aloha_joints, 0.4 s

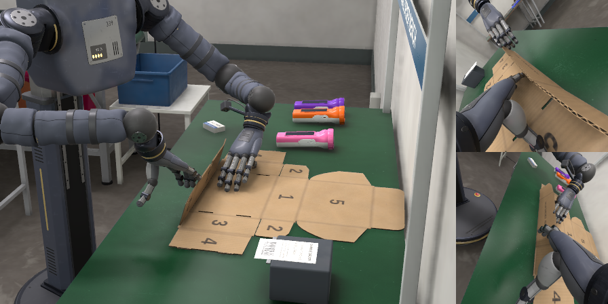R joints 57 48 -65 93 95 -74 -60, 494 -191 816, 2 -10 -99, -11 99 -11, 96, tips 15 -36 107, 21 130 107, 4 131 108, -13 131 104, -31 126 81. L joints 34 35 -45 95 72 -68 -45, 493 109 756, 3 -2 -100, -16 99 -2, 96, tips 14 37 105, 25 -139 102, 0 -147 107, -18 -131 110, -36 -120 88. Torso joints 647. Base. Camera 1453 -1186 1478, -57 73 -37, 79 61 -1
[0.591, 0.605, -0.780, 1.662, 1.261, -1.188, -0.790, 1.00, 0.014, 0.037, 0.105, 0.025, -0.139, 0.102, 0.000, -0.147, 0.107, -0.018, -0.131, 0.110, -0.036, -0.120, 0.088, 0.991, 0.840, -1.134, 1.627, 1.658, -1.283, -1.052, 1.00, 0.015, -0.036, 0.107, 0.021, 0.130, 0.107, 0.004, 0.131, 0.108, -0.013, 0.131, 0.104, -0.031, 0.126, 0.081, 0.647, 0.000, 0.000, 0.000]

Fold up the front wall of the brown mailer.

[0.604, 0.589, -0.796, 1.614, 1.276, -1.213, -0.820, 1.00, 0.015, 0.036, 0.106, 0.025, -0.139, 0.102, 0.000, -0.147, 0.107, -0.019, -0.130, 0.112, -0.036, -0.120, 0.088, 1.123, 0.830, -1.095, 1.463, 1.703, -1.468, -1.161, 1.00, 0.015, -0.036, 0.107, 0.021, 0.129, 0.108, 0.004, 0.131, 0.109, -0.013, 0.131, 0.104, -0.030, 0.125, 0.083, 0.646, 0.000, 0.000, 0.000]
